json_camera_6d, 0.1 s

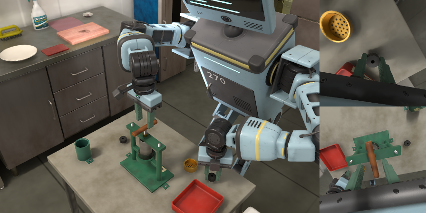R -49 45 967, -1 80 60, -69 -44 57, 44. L 186 248 1060, 0 80 60, 99 9 -13, 27. Base. Camera 857, 0 -80 -60
{"right": {"position": [-0.049, 0.045, 0.967], "rotation": [-0.725, 0.412, -0.553, -0.689, -0.442, 0.575], "gripper": 0.044}, "left": {"position": [0.186, 0.248, 1.060], "rotation": [0.158, -0.590, 0.791, 0.987, 0.092, -0.129], "gripper": 0.027}, "base": [0.000, 0.000, 0.000]}

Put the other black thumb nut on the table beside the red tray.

{"right": {"position": [-0.049, 0.045, 0.967], "rotation": [-0.725, 0.410, -0.553, -0.688, -0.441, 0.576], "gripper": 0.044}, "left": {"position": [0.186, 0.255, 1.065], "rotation": [0.161, -0.589, 0.792, 0.987, 0.095, -0.130], "gripper": 0.001}, "base": [0.000, 0.000, 0.000]}
